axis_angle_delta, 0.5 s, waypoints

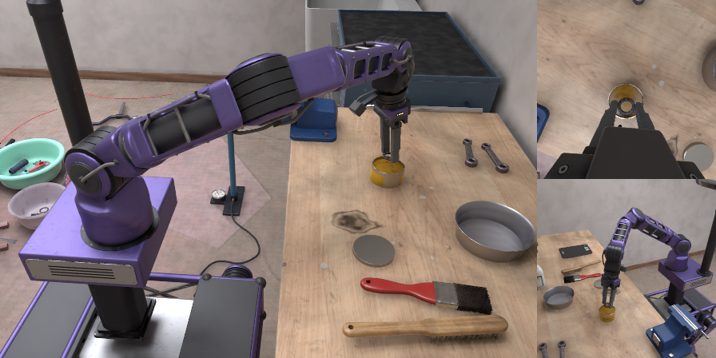R 594 229 78, 17 6 -98, 37 -93 0, 32. Camera 382 -663 649, -6 80 -60, 100 8 0

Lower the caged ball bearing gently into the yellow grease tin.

position: 0.1 0.1 -2.6; rotation: 0.15 -0.87 0.46 0.1; gripper: 0.0
